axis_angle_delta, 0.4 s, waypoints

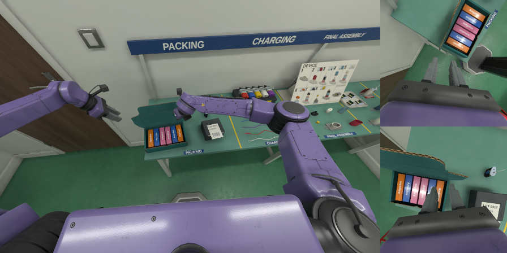R 554 17 189, 41 17 -89, 46 -89 4, 30. L 529 332 242, 17 -38 -91, -91 -42 0, 30. Base. Camera 120 -4 742, 54 -3 -84, -6 -100 0

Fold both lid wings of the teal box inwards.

right position: 2.6 -4.4 4.2; rotation: 0.00 0.04 1.00 23.2
left position: 3.2 -3.1 -2.6; rotation: -0.01 -0.01 -1.00 16.7
